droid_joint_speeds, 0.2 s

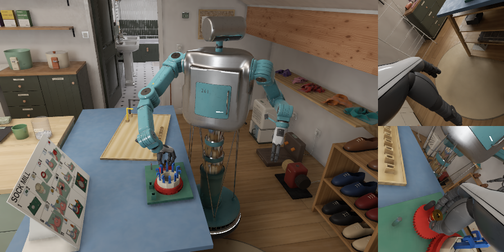R joints 67 14 -80 44 101 -93 -123, 457 -134 61, 0 0 -100, -87 49 0, 26, tips 16 25 125, 24 65 126, 6 65 125. L joints -45 14 34 144 38 -73 -4, 192 365 89, -14 -3 -99, -99 -5 14, 96, tips 15 12 123, 21 -106 124, 4 -106 125. Torso joints 392. Base. Camera 1375 311 794, -84 -30 -45, -34 94 1

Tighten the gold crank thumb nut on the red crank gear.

[-0.25, 0.63, 0.26, 0.92, 0.13, 0.80, 1.41, 0.92, 0.005, 0.066, -0.019, -0.007, -0.026, -0.009, 0.000, -0.026, -0.010, 0.00, 0.00, 0.01, 0.00, 0.01, 0.00, 0.00, 0.00, 0.000, 0.000, 0.000, 0.000, 0.000, 0.000, 0.000, 0.000, 0.000, -0.001, 0.000, 0.000, 0.00]
